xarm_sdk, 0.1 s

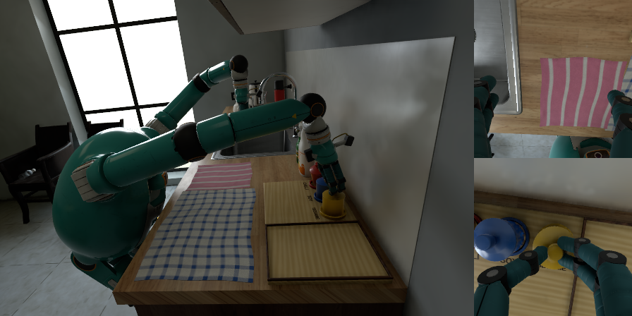R 743 -206 96, 26 4 -96, 18 -98 1, 10, tips 0 -14 145, 12 13 146, -12 13 146. L 489 201 194, 0 0 -100, 0 -100 0, 126, tips 0 75 145, 12 -74 147, -12 -74 147. Base. Camera 563 -848 456, -11 92 -37, 99 7 -11
right.set_servo_cartesian([743.4, -206.1, 95.6, 179.5, -15.4, 10.6])
right.set_gripper_position(64)
right.move_thumb(0.0, -13.5, 144.7)
right.move_index(11.5, 13.4, 146.3)
right.move_middle(-11.5, 13.0, 146.5)
left.set_servo_cartesian([488.7, 200.8, 193.7, -180.0, 0.0, 0.0])
left.set_gripper_position(850)
left.move_thumb(0.0, 75.1, 145.4)
left.move_index(11.5, -74.0, 146.6)
left.move_middle(-11.5, -74.0, 146.6)
base.move(0.0, 0.0, 0.0)

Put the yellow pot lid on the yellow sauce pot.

right.set_servo_cartesian([743.6, -206.4, 95.7, 179.6, -15.4, 10.6])
right.set_gripper_position(84)
right.move_thumb(0.0, -15.0, 144.8)
right.move_index(11.5, 15.9, 146.3)
right.move_middle(-11.5, 15.5, 146.5)
base.move(0.0, -0.1, 0.0)
